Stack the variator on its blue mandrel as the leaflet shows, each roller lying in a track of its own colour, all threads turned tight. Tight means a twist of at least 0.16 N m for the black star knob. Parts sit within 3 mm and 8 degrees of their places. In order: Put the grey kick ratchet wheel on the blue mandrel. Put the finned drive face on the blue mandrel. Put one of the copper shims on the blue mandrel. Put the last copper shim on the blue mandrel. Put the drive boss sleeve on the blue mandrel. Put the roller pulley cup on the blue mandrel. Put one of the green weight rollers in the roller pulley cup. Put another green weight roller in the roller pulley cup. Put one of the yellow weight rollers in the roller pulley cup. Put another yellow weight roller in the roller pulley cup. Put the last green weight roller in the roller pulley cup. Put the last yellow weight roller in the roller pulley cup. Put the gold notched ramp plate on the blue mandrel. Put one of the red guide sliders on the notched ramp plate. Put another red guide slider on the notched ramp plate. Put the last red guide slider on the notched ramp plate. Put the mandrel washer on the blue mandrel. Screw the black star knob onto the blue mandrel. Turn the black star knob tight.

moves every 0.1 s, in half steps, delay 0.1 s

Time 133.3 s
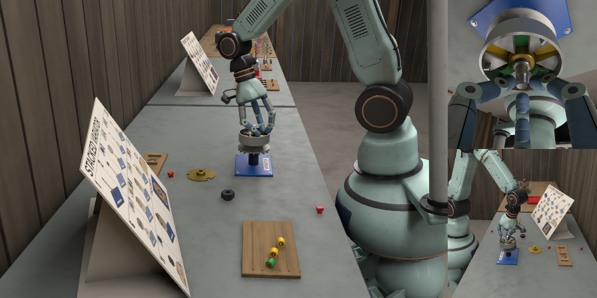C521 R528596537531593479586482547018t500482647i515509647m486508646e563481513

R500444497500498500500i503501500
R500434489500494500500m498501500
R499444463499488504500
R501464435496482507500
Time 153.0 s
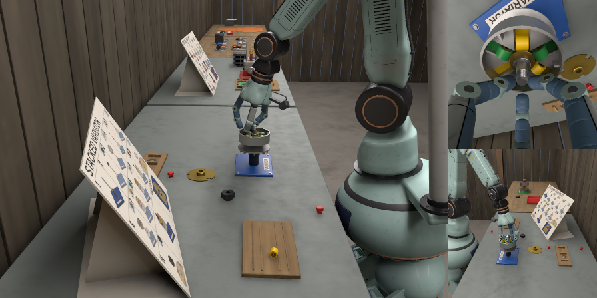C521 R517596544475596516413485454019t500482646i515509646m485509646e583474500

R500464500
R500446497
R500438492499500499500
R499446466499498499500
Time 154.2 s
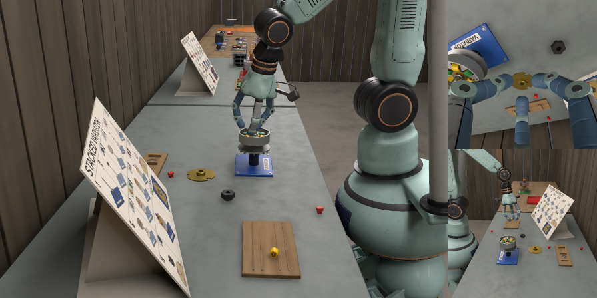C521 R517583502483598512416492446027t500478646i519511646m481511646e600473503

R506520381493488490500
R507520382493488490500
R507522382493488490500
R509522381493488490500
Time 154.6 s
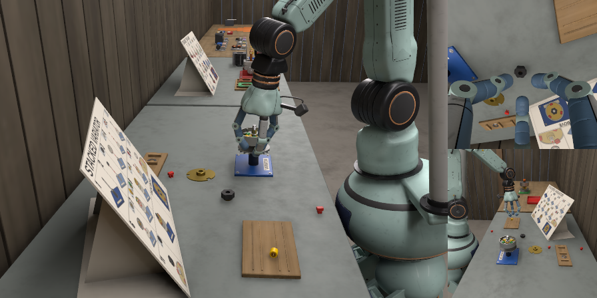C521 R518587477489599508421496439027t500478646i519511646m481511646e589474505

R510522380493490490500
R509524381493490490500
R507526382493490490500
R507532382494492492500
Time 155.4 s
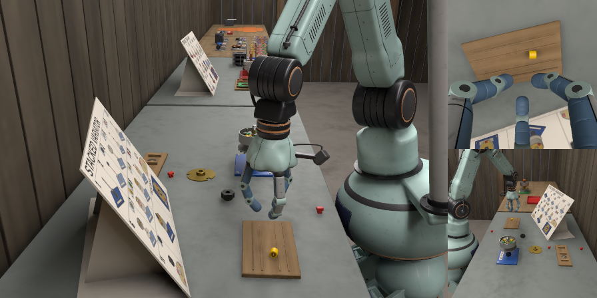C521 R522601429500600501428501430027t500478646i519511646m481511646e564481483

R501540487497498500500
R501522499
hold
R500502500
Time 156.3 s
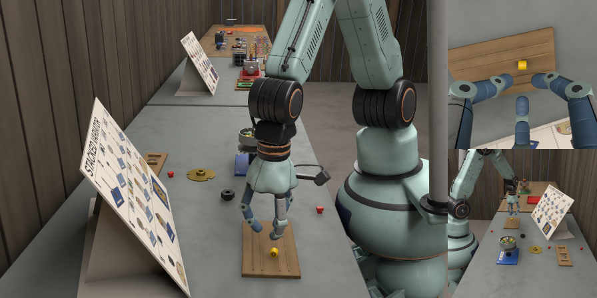C521 R522608426500600500429500429027t500478646i519511646m481511646e560485477

R501544499
R501544499
R501534501
R501522501
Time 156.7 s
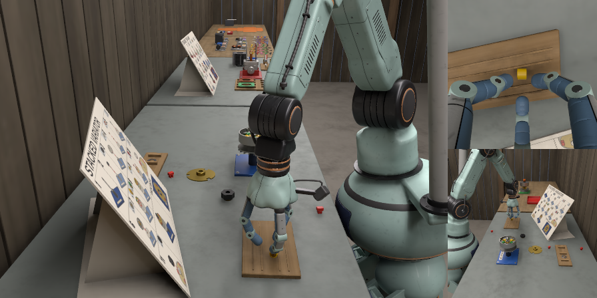C521 R522616426500600500429500429027t500478646i519511646m481511646e556488472

R500510500
hold
hold
hold
Rt500511500i491495500m509495500
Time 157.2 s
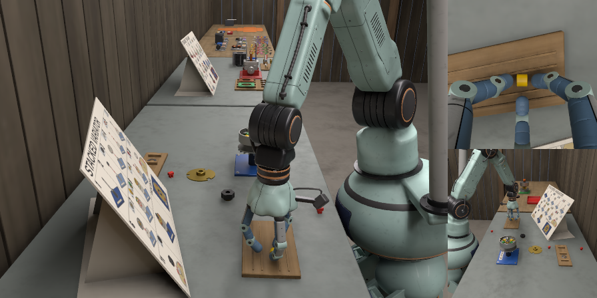C521 R522619426500600500429500429027t500478646i519511646m481511646e555489471

Rt500502500i497498499m503498499
Rt500503500i497499500m503498500
Rt500505500i496498500m504498500
Rt500504501i497498501m503498501
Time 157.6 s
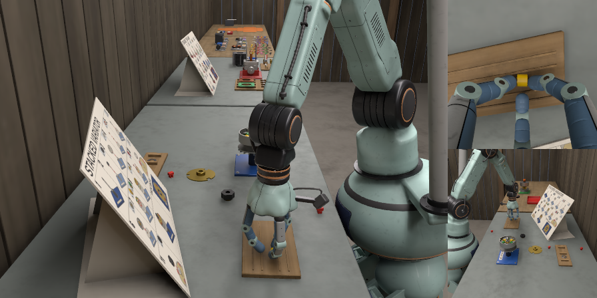C521 R522619426500600500429500429017t500483646i514508646m485508646e555489471

Rt500499500i499499500m504498500
Rt500502498i497498498m502499498
Rt500504498m502499498
Rt500505498i497497498
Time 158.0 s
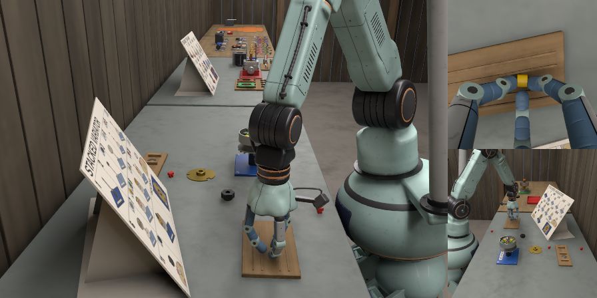C521 R522619426500600500429500429011t500485646i512508646m490506645e555489471

Rt500504499m501499500
hold
hold
hold
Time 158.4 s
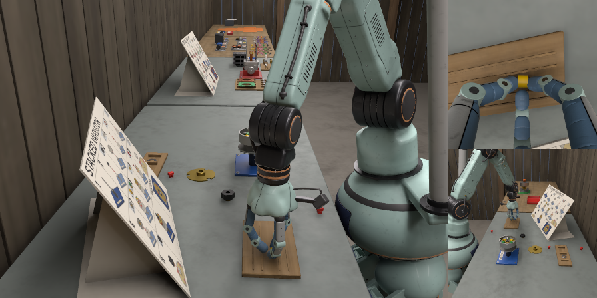C521 R522619426500600500429500429010t500486647i512508646m491505645e555489471

R500484500
R500466503
R500450517501506499500
R501442537503510500500
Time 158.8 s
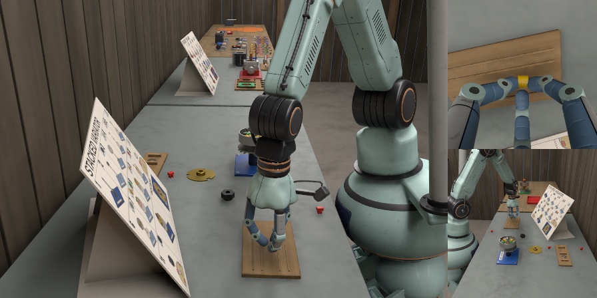C521 R522614427500600500429500430010t500486647i512508646m491505645e556488473

R499442568506518500500
R499448593507524498500
R500456608508530500500
R500464610510532501500
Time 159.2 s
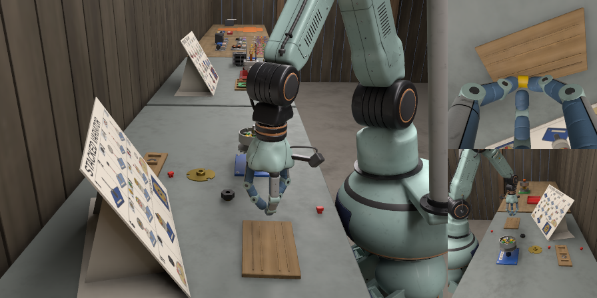C521 R522602443500600503419502441010t500486647i512508646m491505645e564481485

R500470608511536503500
R500472608514540503500
R500474608514540503500
R500474608514540505500i498495499
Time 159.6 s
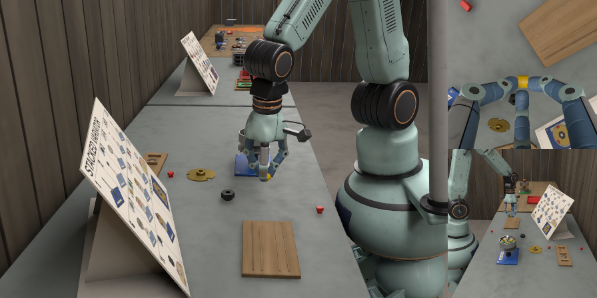C521 R522595467501599511406505466010t500486647i512508646m491505645e575476497

R498474606516542507500
R500476605516542507500
R500476608514542508500
R498476606514542508500
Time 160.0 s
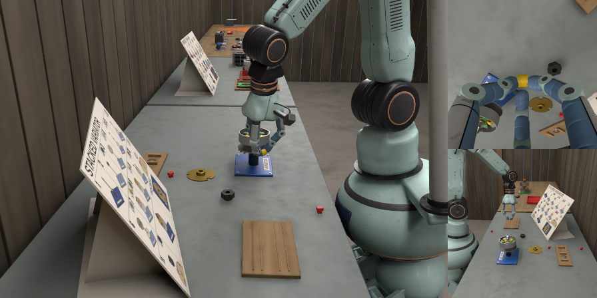C521 R523589493501598521400501501010t500486647i513508647m491505645e587474503

R500476608514542508500
R500476608514540511500
R500478610514536511500
R500480613513534510500
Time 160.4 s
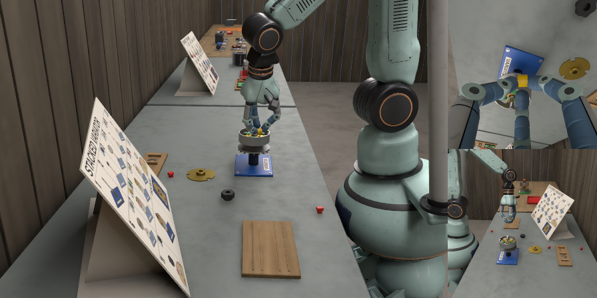C521 R523584517502596529405493530010t500486647i513508647m491505645e593473502

R498482615513532510500
R500488613512528508500
R498506598510520507500
R499522579507514507500
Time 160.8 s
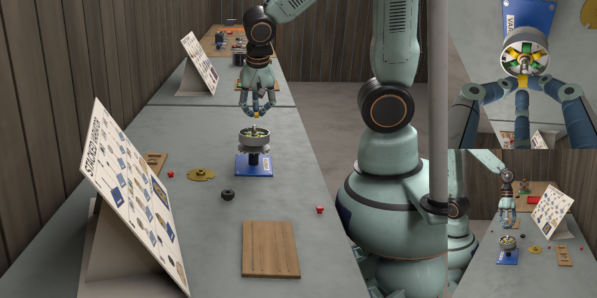C521 R523581538503594534413485547010t500486647i513508647m491505645e592473499

R498532548504508504500
R498532520504504501500
R499520504
R500508500
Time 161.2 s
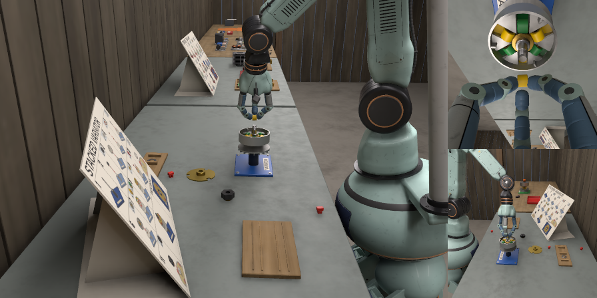C521 R523587547503593537416482551010t500486647i513508647m491505645e585474500

hold
hold
R500516500
R500530500
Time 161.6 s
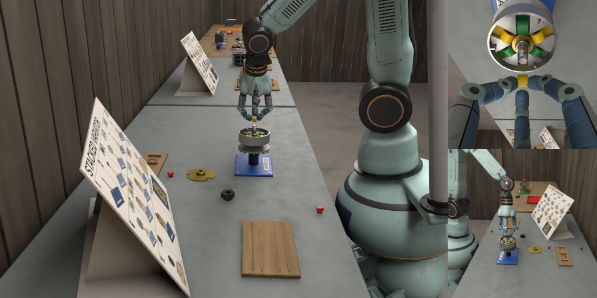C521 R523588547502593537416482551010t500486647i513508647m491505645e585474500

R499534499
R499528499
R500522500i496496498
R500518500
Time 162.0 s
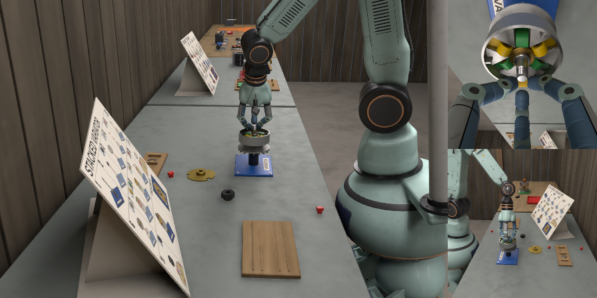C521 R523595547503593537416482551010t500486647i513508647m491505645e580475502

hold
hold
R500500500
hold
R500500500t500502499i497497498
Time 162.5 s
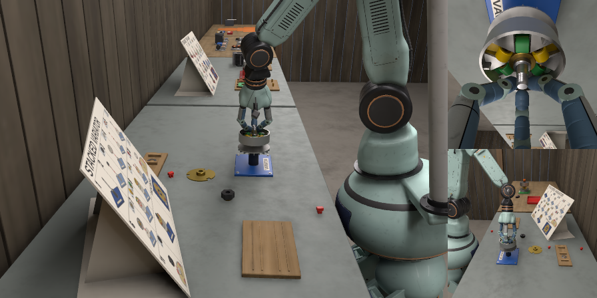C521 R523597547503593537416482551010t500486647i513508647m491505645e578475503

Rt500501500i499499500
Rt500499500i501500500m499501500
Rt500497500i503501500m497502500
Rt500497500i503502500m496502500
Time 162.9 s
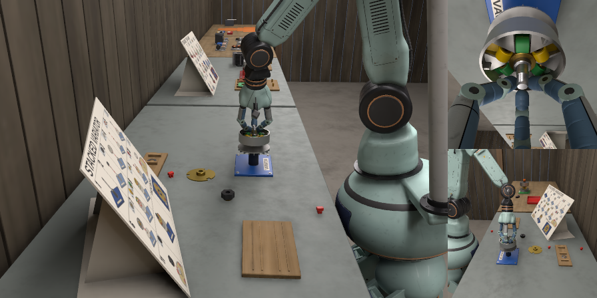C521 R523596547503593537416482551012t500485647i514509647m491505645e578475503

hold
Ri501501500m498501501
Ri501500500
hold
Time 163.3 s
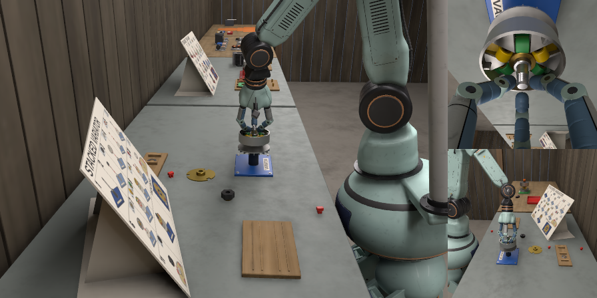C521 R523596547503593537416482551018t500482647i515510647m487507646e578475503

hold
hold
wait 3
Ri501500500
hold
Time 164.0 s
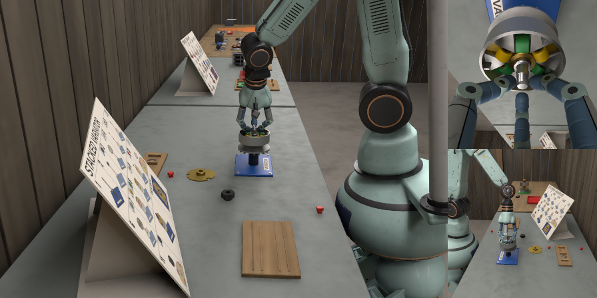C521 R523596547503593537416482551018t500482647i515510647m487507646e578475502

Rt500497500i504501500m498502500
R500488500t500491499i510505499m491506500
R500470500t500491499i511505499
R500448500t500494500i506503500m493504501
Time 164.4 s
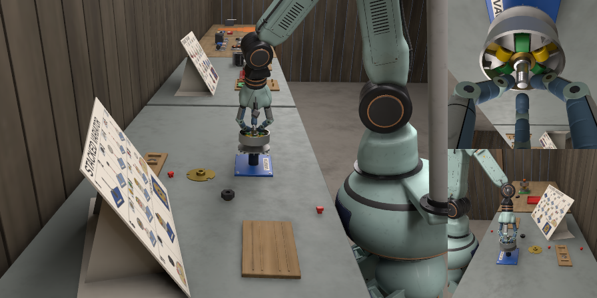C521 R523595547503593537416482551025t500479647i519511647m484509646e579475502

R499434499497498500500i501501500
R486440492496492499500
R469458484493488496500i499499500
R444486474488480492500
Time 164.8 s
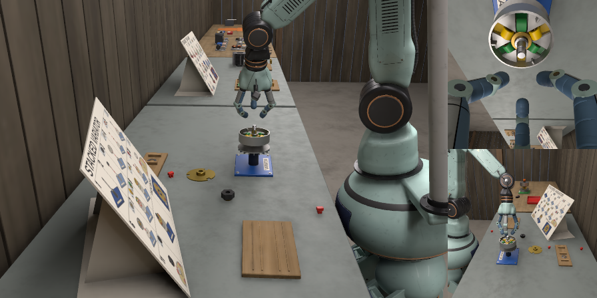C521 R522583546501593536415482549038t500473647i524514646m478513647e587474499

R428512465484472490500
R423528462481466491500
R423534459479462493500
R426542459477460495500
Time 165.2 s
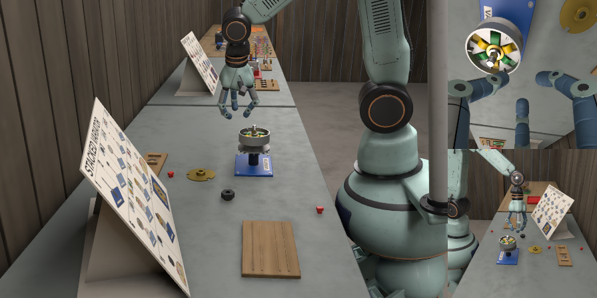C521 R505585538502597524405495529038t500473647i524513646m477513647e573477504

R428546459477458495500
R431554462479460496500
R435562463479462499500
R451566470483470500500
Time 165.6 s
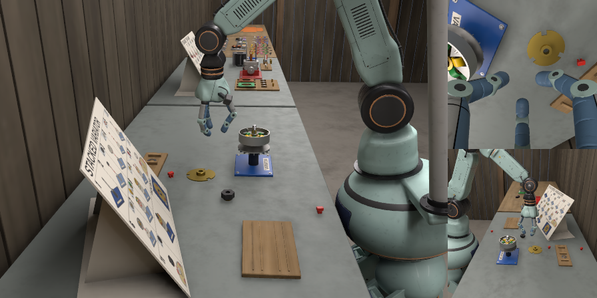C521 R490596529501600508400501500038t500473647i524513646m477513647e556484507

R468568481487478502500
R484558490493486502500
R494542497
R500522500499498501500
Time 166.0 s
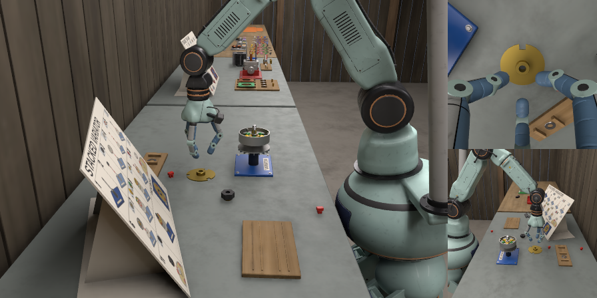C521 R484608525500600500401500485038t500473647i524513646m477513647e548489509

hold
hold
R500500500
R500502500
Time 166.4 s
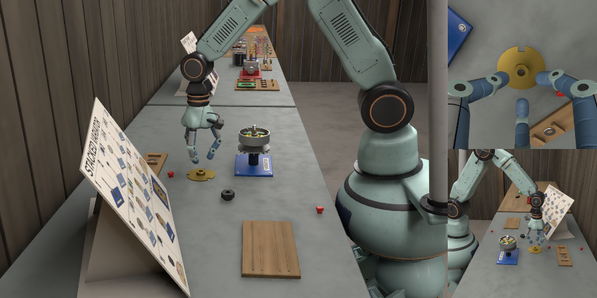C521 R484611525500600500401500484038t500473647i524513646m477513647e546490509

R501514501500502500500
R501530501500504500500
R501540501
R500542500
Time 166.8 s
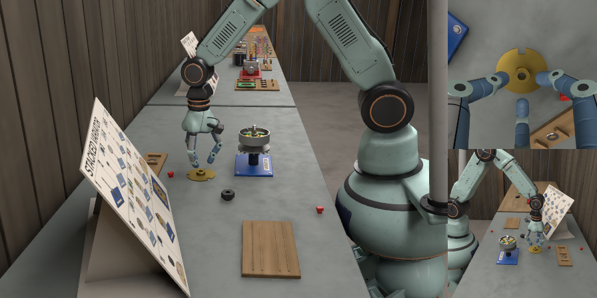C521 R484616525500600500401500486038t500473647i524513646m477513647e543492510

R500534500
R500524500
R500512500
hold
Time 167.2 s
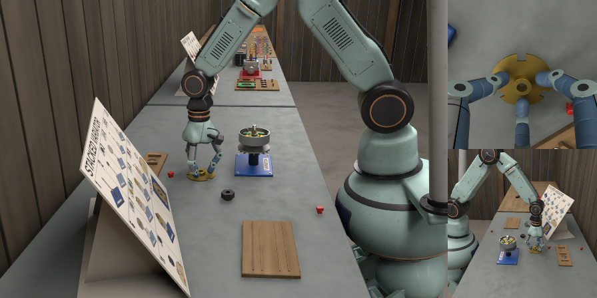C521 R484622525500600500401500486038t500473647i524513646m478513647e540494510

Rm499501500
hold
R500502500t500504500i498499501m503498500
Rt500512500i490495501m510494500
Rt500513500m510494500
Rt500508500i489494500m509495500
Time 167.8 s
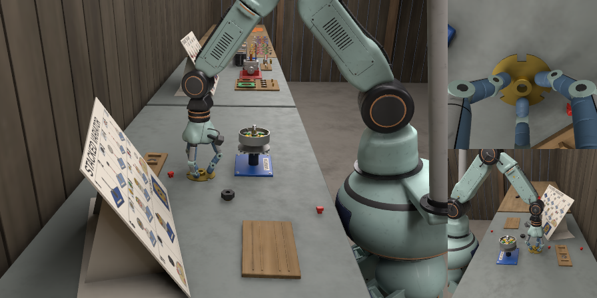C521 R484622525500600500401500486031t500478647i522512647m480511647e540494510

Rt500503499i496498499m502499499
Rt500506496i494496496m507495495
Rt500511494i490494493m512492492
Rt500513494i487492493m514490492
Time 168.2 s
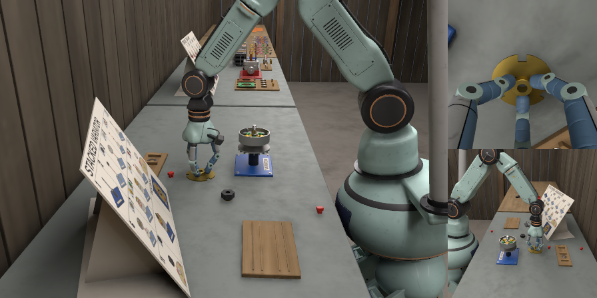C521 R484622525500600500401500486021t500482647i516510647m484510647e540494511

Ri488493493
Rt500511495
hold
hold
R500482500500502500500
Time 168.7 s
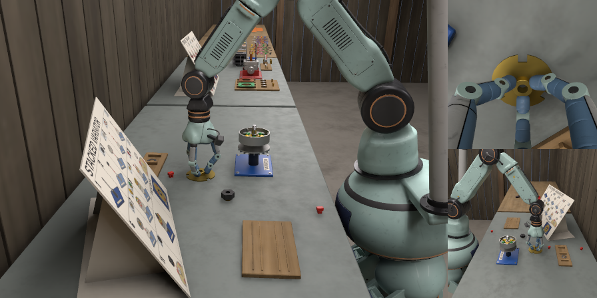C521 R484622525500600500401500486019t500483646i515510646m485510646e540494510

R501460501500506500500
R509432505500516500500
R517412511500526500500i489492494m513489492
R527406518500538500500
